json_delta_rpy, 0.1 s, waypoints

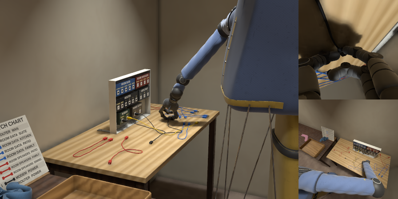R 495 -939 844, 33 -53 -78, 90 -7 43, 0, tips 0 -32 163, 15 -5 167, -15 -25 119. Base. Camera 290 1586 1573, 12 -96 -23, -99 -13 0

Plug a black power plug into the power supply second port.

{"arm": {"position": {"x": 1.4, "y": 2.5, "z": 49.9}, "rotation": {"roll": -0.4, "pitch": 0.2, "yaw": 0.1}, "thumb": {"thumb_x": 0.0, "thumb_y": 10.3, "thumb_z": -2.7}, "index": {"index_x": 0.0, "index_y": -19.7, "index_z": -15.8}, "middle": {"middle_x": 0.0, "middle_y": 0.0, "middle_z": -0.2}}, "base": {"forward": 0.2, "left": 0.6, "turn_left": 0.0}}
